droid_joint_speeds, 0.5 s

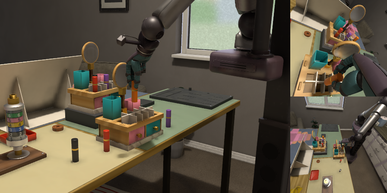R joints -102 47 -35 101 -20 40 107, 282 418 215, 1 -1 -100, 97 -24 1, 15, tips 15 31 125, 24 60 126, 7 61 126, -10 43 56, -22 41 51. Torso joints 843. Base. Camera -610 1138 452, 73 -64 -24, -65 -76 1

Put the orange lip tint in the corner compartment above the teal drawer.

[0.13, -0.03, 0.07, 0.38, -0.26, -0.24, 0.39, 0.99, -0.002, -0.010, 0.002, 0.001, 0.004, 0.000, 0.000, 0.000, 0.000, 0.000, 0.000, 0.000, 0.000, 0.000, 0.000, 0.000, 0.000, 0.000, 0.000]
